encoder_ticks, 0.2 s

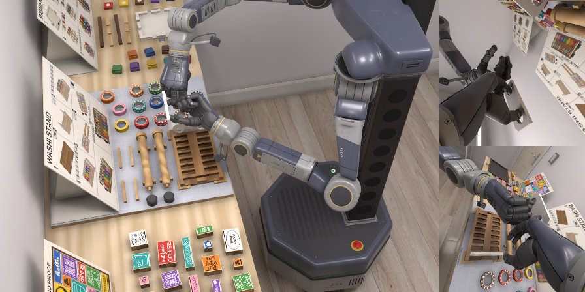R joints 21 79 -71 78 85 -70 -16, 533 22 179, -1 1 -100, 36 93 0, 30, tips 15 23 124, 24 69 126, 6 67 125, -10 40 62, -22 40 57. L joints 68 36 -96 102 29 12 -97, 576 113 238, 92 7 39, -8 100 0, 24, tips 16 -18 125, 15 -69 126, 6 -45 62, -10 -43 56, -22 -42 51. Torso joints 545. Base. Camera 567 1299 1476, -7 -64 -77, -99 13 -2
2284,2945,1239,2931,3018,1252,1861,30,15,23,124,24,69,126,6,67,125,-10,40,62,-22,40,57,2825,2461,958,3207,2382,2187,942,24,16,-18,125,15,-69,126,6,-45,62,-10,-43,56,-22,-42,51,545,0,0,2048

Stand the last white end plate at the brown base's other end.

2267,3033,1239,2957,2959,1247,2105,33,15,22,124,24,71,126,6,72,126,-10,40,64,-22,40,58,2822,2452,958,3209,2378,2181,936,9,18,-40,120,18,-51,119,6,-45,62,-10,-43,55,-22,-42,51,544,0,0,2048
